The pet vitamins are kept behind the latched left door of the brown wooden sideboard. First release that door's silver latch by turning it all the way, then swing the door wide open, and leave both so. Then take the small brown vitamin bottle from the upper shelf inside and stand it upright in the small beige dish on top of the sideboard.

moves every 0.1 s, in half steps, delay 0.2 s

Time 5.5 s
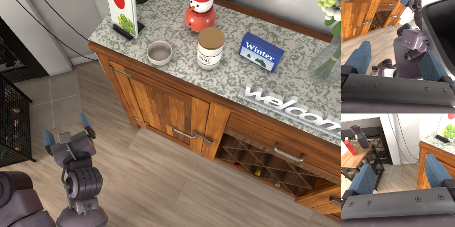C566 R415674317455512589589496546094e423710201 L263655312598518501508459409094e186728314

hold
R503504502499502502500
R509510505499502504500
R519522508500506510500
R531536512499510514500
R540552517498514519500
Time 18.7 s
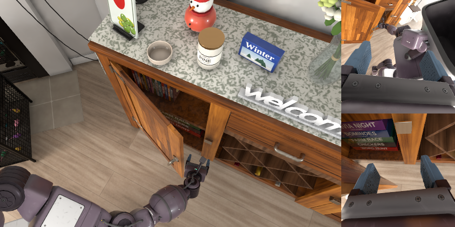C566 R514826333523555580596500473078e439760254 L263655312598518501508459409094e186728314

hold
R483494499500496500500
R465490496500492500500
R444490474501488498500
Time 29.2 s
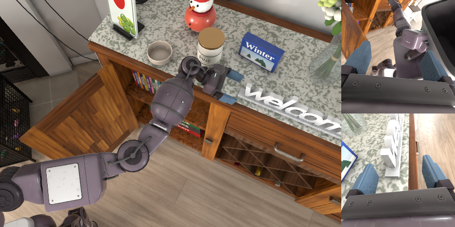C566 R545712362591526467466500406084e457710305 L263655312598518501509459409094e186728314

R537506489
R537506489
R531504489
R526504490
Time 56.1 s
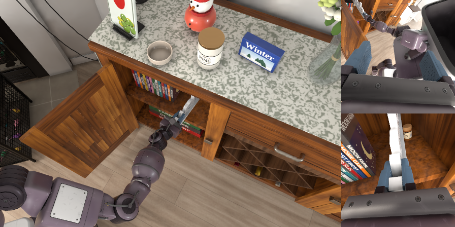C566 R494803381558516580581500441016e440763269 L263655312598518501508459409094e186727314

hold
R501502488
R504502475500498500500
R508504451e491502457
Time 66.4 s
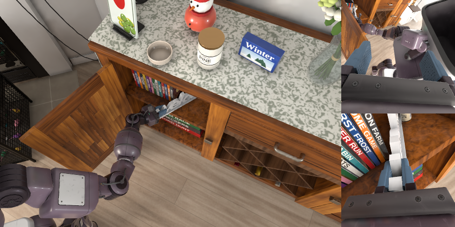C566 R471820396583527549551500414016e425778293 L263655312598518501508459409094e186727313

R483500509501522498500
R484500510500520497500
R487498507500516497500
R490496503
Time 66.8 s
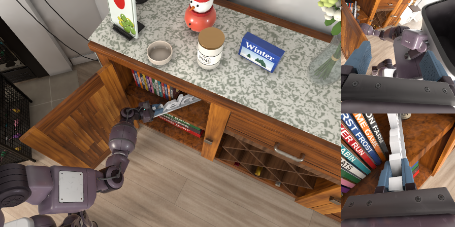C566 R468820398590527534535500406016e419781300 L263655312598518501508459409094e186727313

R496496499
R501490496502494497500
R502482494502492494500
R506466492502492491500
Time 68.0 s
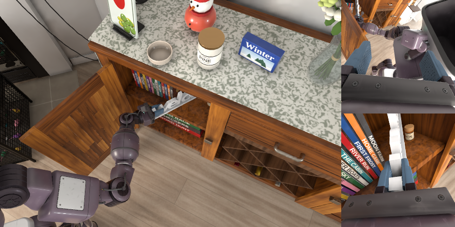C566 R471804388586516548548500413016e430774283 L263655312598518501508459409094e186728313

R529494431501470498500
R521498448501478498500
R514498466501486498500
R508498483
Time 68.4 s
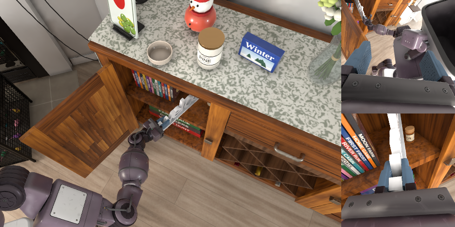C566 R477803372571516569570500428016e439762261 L263655312598518501508459409094e186728313

hold
hold
hold
hold
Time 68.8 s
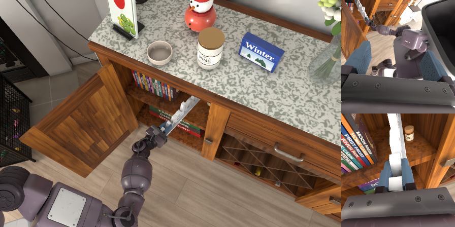C566 R479803367567516573574500433016e440759256 L263655312598518501508459409094e186727313

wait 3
R500500490503498500500
R503502474502496501500
R508506448500496500500
R511508427498494499500e486486438
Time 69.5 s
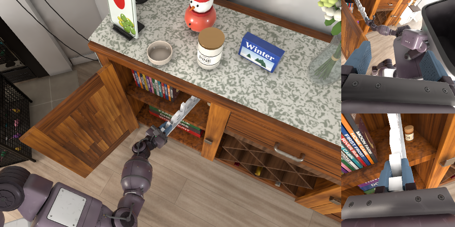C566 R479804365565516574575500434016e440758254 L263655312598518501508459409094e186728313

R514510414500494500500e480484428
R513508409500494500500e479480427
R513510409499494502500e476480430
R513512413499494502500e474482436
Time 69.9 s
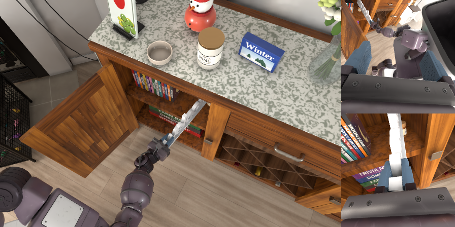C566 R481805350562517577578500437016e438755243 L263655312598518501508459409094e186727313

R514520424497494500500e476488450
R512530436496496502500
R512538453495498503500
R510544467495498503500
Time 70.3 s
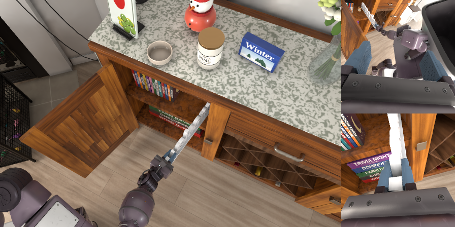C566 R484809333558520579581500441016e433751230 L263655312598518501508459409094e186728313

R514540486496498502500
R519532502498498503500
R524518521
R528508535500500500500
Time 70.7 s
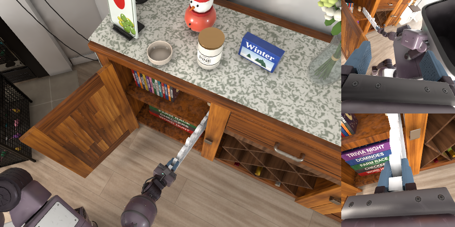C566 R487818327556525579582500443016e433751229 L263655312598518501508459409094e186727313

R529502544
R531500545
R529498544
R526498541
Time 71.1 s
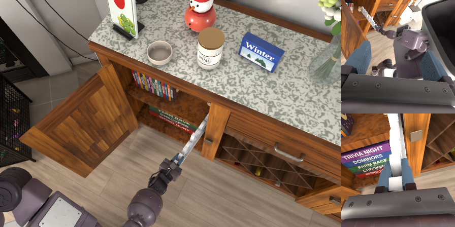C566 R493820334555526579582500443016e436753237 L263655312598518501508459409094e186727313

R520500529500500500500
R514498518
R505498507
R500498503
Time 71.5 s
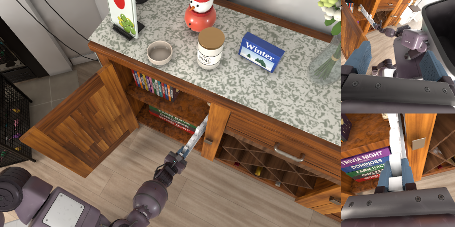C566 R498820342555527579582500443016e440755245 L263655312598518501508459409094e186727313

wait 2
R500498503
R502498504501498498500
R505498504501494498500
R508500499501492498500
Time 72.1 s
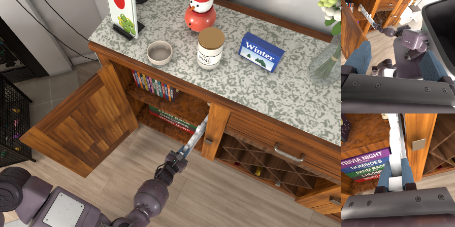C566 R499820343555527579582500443016e440755247 L263655312598518501508459409094e186728313

R515498491501486498500
R518498484501482498500
R519498482501478498500
R518500481500478500500
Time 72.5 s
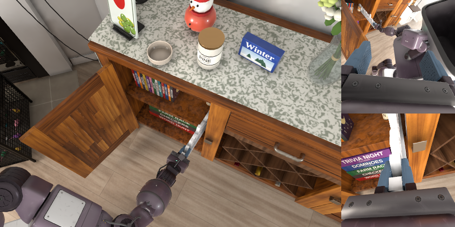C566 R501820342550527583586500449016e444750249 L263655312598518501508459409094e186727313

R519498482500478500500
R520498481500480500500
R519498482503480500500
R519498482503480500500
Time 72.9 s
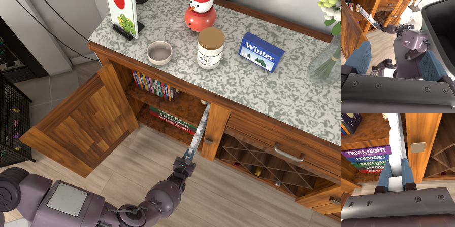C566 R504820338535527590593499464016e451741257 L263655312598518501508459409094e186728313

R521498483501480498500
R522500485500480500500
R523500487500480500500
R524500486501480498500
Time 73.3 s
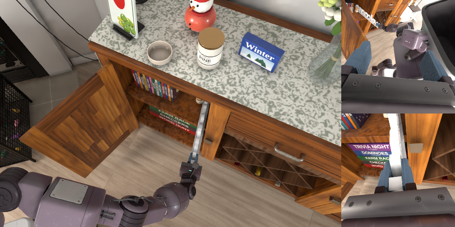C566 R509820334520527594598500479016e453740264 L263655312598518501508459409094e186727313

R522500485504482498500
R516498487503484500500
R509496489500490500500
R503494490501498498500
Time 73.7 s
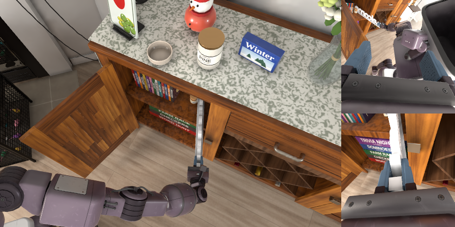C566 R514820331505526596600500495016e450748273 L263655312598518501509459409094e186727313

R496494486503506500500
R490490484504510501500
R485482470504510501500
R480474454506510499500
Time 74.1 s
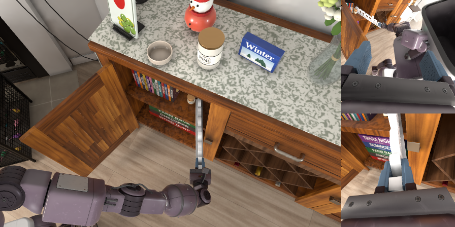C566 R514820328502527596600500498016e449749274 L263655312598518501508459409094e186727313

R477468439506508499500
R474464433506508499500e504438421
R468462431504508501500e502440420
R461458433504508501500e494434421
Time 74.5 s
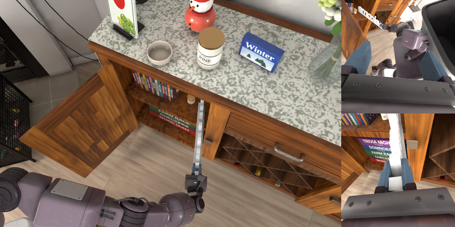C566 R510815319510524597599500490016e454736260 L263655312598518501508459409094e186728313

R455456434504510498500e490436423
R455458434504510498500e483442425
R461462449503508500500
R474474465503506500500
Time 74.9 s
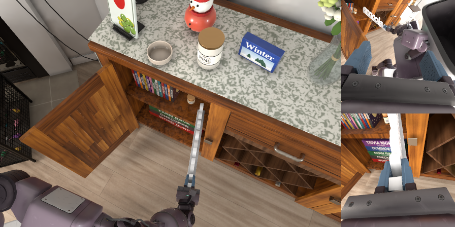C566 R502806305518522596598500482016e453722243 L263655312598518501508459409094e186728313

R486486482
hold
hold
hold
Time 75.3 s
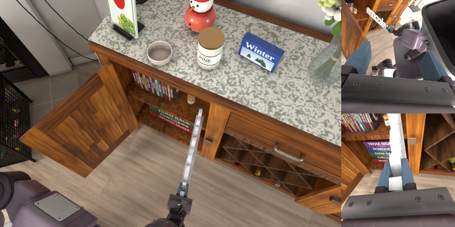C566 R496800296522521595597499477016e450714233 L263655312598518501508459409094e186728313

hold
R498500499
hold
R500500500
hold
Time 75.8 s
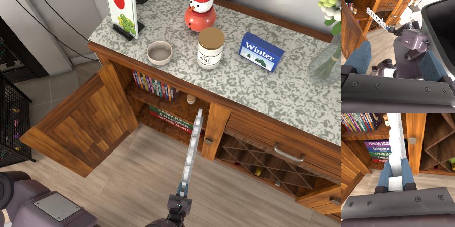C566 R496800296522521595597500478016e450714233 L263655312598518501508459409094e186727313

hold
R500500497
R493498492503502500500
R484494485503504500500
R471490469502506501500
R458488457502510501500
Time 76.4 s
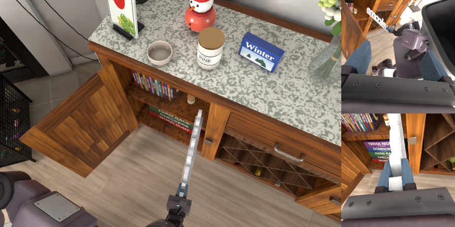C566 R495800295523521595597500477016e450714233 L263655312598518501508459409094e186727313

R450484448503514500500
R448480446504518498500
R457474451505524497500
R470470461505528497500
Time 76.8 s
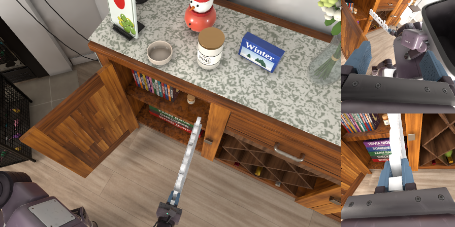C566 R486797286531520593595500468016e444710223 L263655312598518501508459409094e186727313

R482468471508530496500
R491466480509532495500
R495464483509534495500
R497460485509536495500
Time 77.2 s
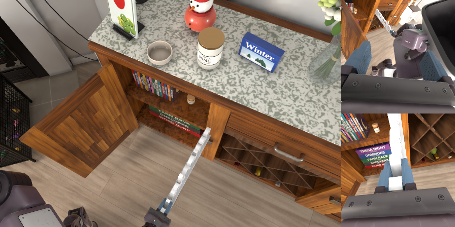C566 R480791278552516584585500448016e434706210 L263655312598518501508459409094e186727313

R502456491508536493500
R507450498507536495500
R516440505505534497500
R524432514504534498500
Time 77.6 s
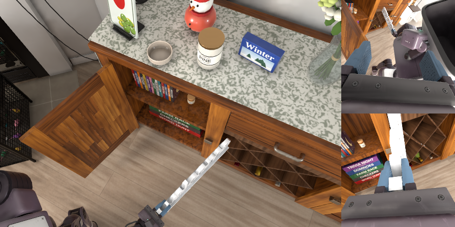C566 R480782276573510567568500426016e422708200 L263655312598518501508459409094e186727313

R530426524501534498500
R531424525500536500500
R533422526500536500500
R533422526500534500500
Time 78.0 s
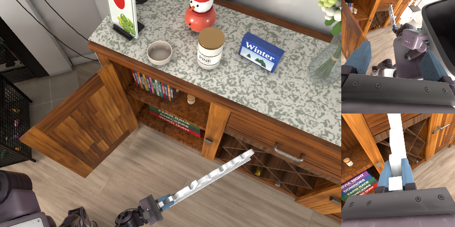C566 R485767279589510545545501411016e419706198 L263655312598518501508459409094e186727313

R533424529500534500500
R535424530500534500500
R538426535502530501500
R545428540502528501500
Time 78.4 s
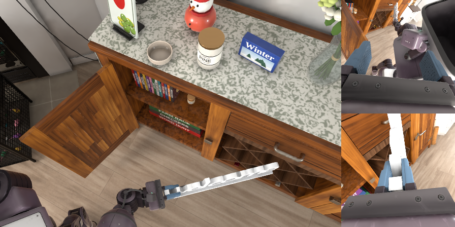C566 R493751285597512519519500402016e428699204 L263655312598518501508459409094e186728313

R551430545502524501500
R556434552500522503500
R561436556502520504500
R564436558502518504500
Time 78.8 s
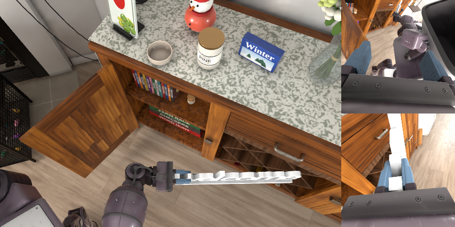C566 R503736294599515498498501400016e439694216 L263655312598518501508459409094e186728313

R564436558502518504500
R562436557502518504500
R561438558500518503500
R561438558499518504500
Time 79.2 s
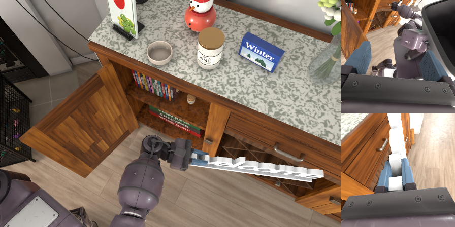C566 R517722306596521484483502401016e449690231 L263655312598518501508459409094e186728313

R560444560499516504500
R558452561500514503500
R557466563500510500500
R553478565500508500500
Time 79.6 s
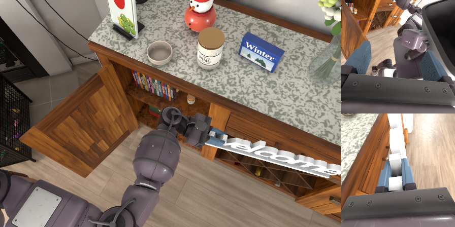C566 R530710319592526471470501405016e456686250 L263655312598518501509459409094e186727313

R550490565500506497500
R548500568
R547508570498502496500
R547508570
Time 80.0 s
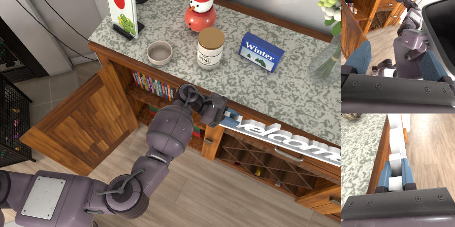C566 R541706333590527465464501407016e460686270 L263655312598518501509459409094e186727313

R548506568500502497500
R545506566500502497500
R538508558
R531506548497502498500
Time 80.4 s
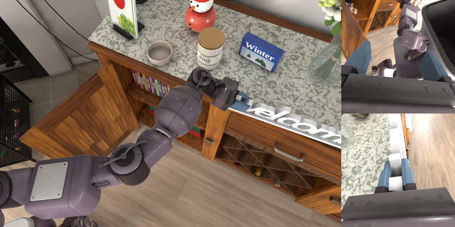C566 R552708348589528464462501408016e459690292 L263655312598518501509459409094e186727313

R524502531
R514494521498500496500
R508492509
hold
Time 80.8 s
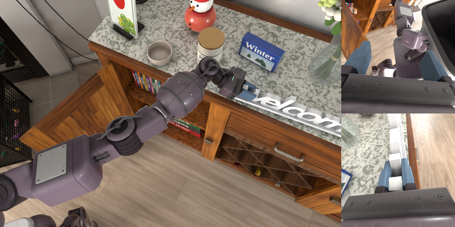C566 R557710357588528462461500408016e453694315 L263655312598518501509459409094e186727313

R500498500498500496500
hold
hold
hold
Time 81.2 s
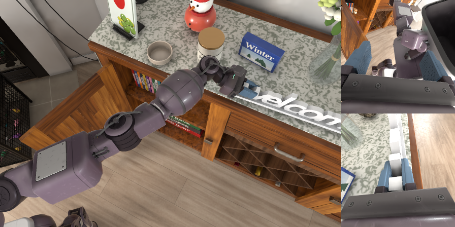C566 R558709358589526462461500408016e451695319 L263655312598518501509459409094e186727313

hold
R501500498
R502500497
hold
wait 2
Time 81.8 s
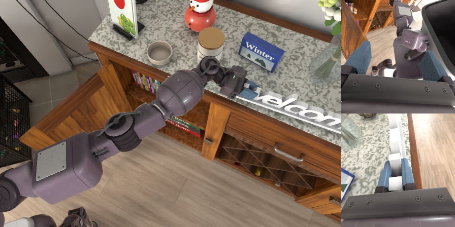C566 R558709357589526462461500408016e451695319 L263655312598518501508459409094e186727313

R500502500
R500506500
R502512501
R504516501498500499500
R504518501
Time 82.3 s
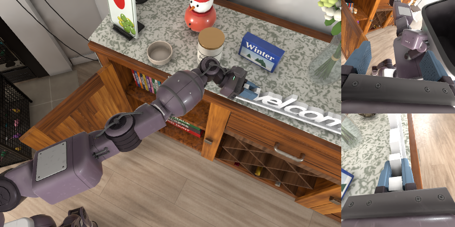C566 R558710357589526462461500408016e451696319 L263655312598518501508459409094e186727313

R503516502
R503512502
R502508501500500500540
R500504500500500500540
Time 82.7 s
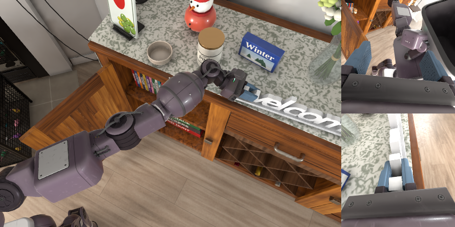C566 R559714358589526462461500408016e450699321 L263655312598518501508459409094e186727313

R500500500500500500540
R500500500500500500540
R499502502500500500530
hold
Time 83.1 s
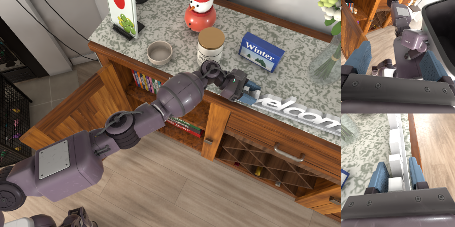C566 R559714358589526462461500408047e450700322 L263655312598518501508459409094e186727313

R500500500
hold
hold
hold
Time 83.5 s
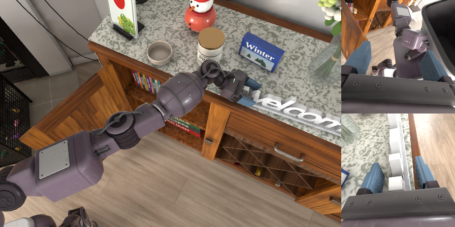C566 R559715358589526462461500408067e450700322 L263655312598518501508459409094e186727313

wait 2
R497494500
R494486501
R490480500
R486478502500498500500
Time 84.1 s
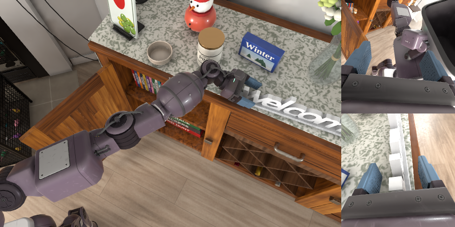C566 R559714358589526462461500408070e450700322 L263655312598518501508459409094e186728313

R486478502
R482472501500498500500
R474466500500496500500
R470458496500496500500
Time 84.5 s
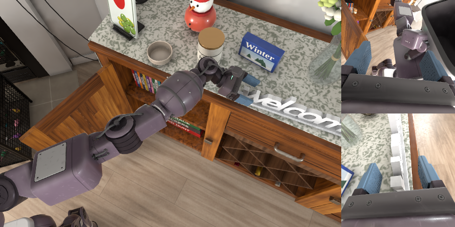C566 R556709358589526463462500408070e453692314 L263655312598518501508459409094e186728313

R462462490500492500500
R450468486500490500500
R441476474500486500500
R433486465500484500500
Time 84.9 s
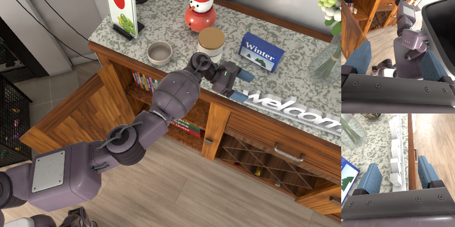C566 R550702358591526467465500406070e456688304 L263655312598518501508459409094e186727313

R428496459500482500500
R423506459500480500500
R417518463502478501500
R420536470500476503500
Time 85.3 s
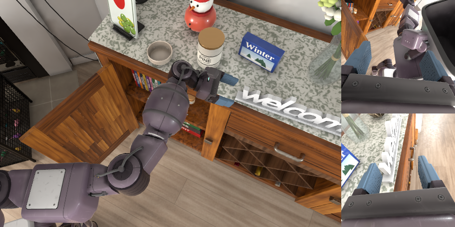C566 R535698351594526477477500403070e460685281 L263655312598518501508459409094e186728313

R425556482499474504500
R433574495498472506500
R435586505498472509500
R435594508498472509500
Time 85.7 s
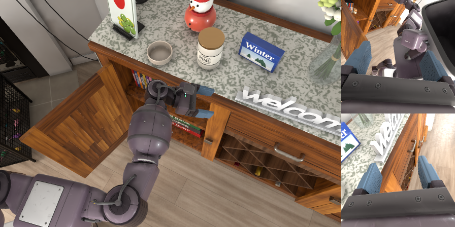C566 R518704345596527495495500400070e459686262 L263655312598518501508459409094e186727313

R435594508499472507500
R435594508499472507500
R436592510498472509500
R437592512498472509500
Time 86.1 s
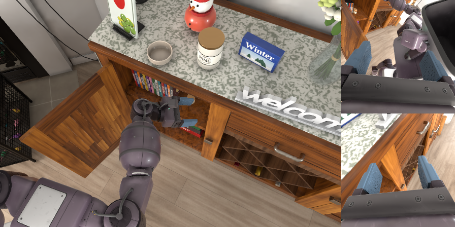C566 R504722346594531515516499401070e458692254 L263655312598518501508459409094e186727313

R445592515497470508500
R454594522497470508500
R462596531495472509500
R471598540494472511500
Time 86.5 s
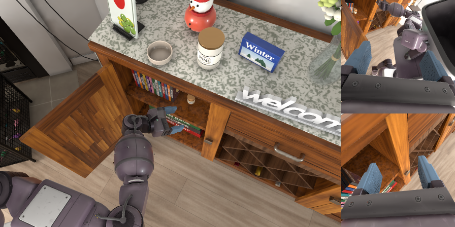C566 R490742348587536534536499407070e458698251 L263655312598518501508459409094e186727313

R480598545493472512500
R484598546491472511500
R484598549493472509500e505544542
R488596551493474509500e503546541
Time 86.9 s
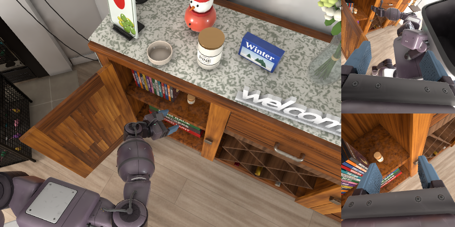C566 R484763356575544549555499417070e459705257 L263655312598518501509459409094e186727313

R493588553495476509500
R502576555499480504500
R513562561502484501503
R525548565504488498500
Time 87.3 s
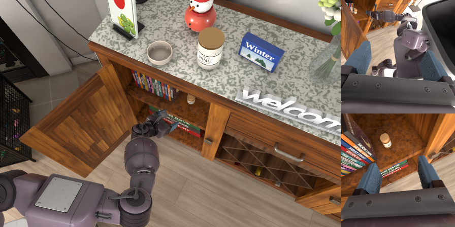C566 R482784367561551560570499429070e460715266 L263655312598518501509459409094e186727313

R532540569507492495500
R535536569509494492500
R534532567509494492500
R529526556508494493500
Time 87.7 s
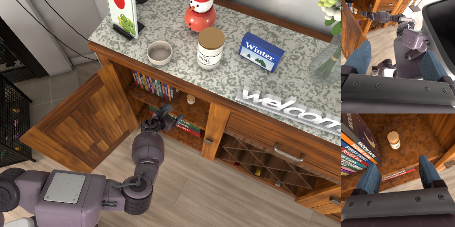C566 R486796381556549567577500436073e458727278 L263655312598518501509459409094e186727313

R524520544505496497500
R518514529504498498500
R510508516
R505504504501500498500
